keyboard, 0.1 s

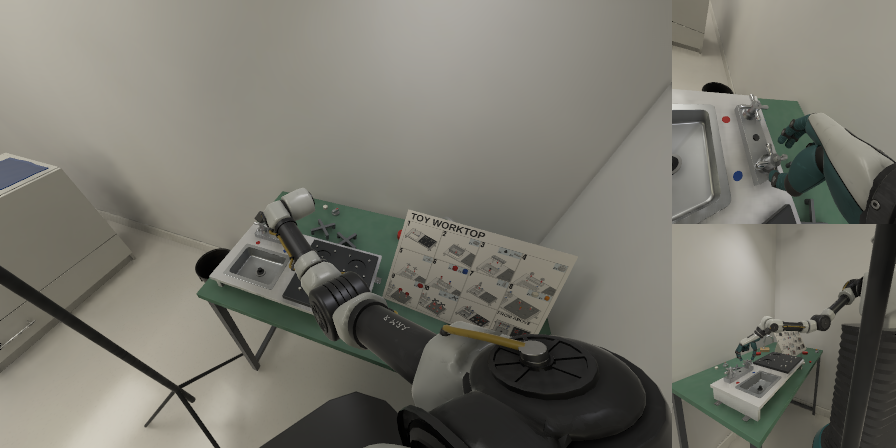R -160 625 630, -3 100 7, -42 -8 90, 43, tips 15 17 124, 24 75 125, 7 76 125, -10 41 60, -22 41 54. Base. Head -30 44. Camera 1568, 0 70 72, 100 0 0

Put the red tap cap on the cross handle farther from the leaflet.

> d17 r5 s7 e1 x1 ring 0 1 3 little 0 -1 1
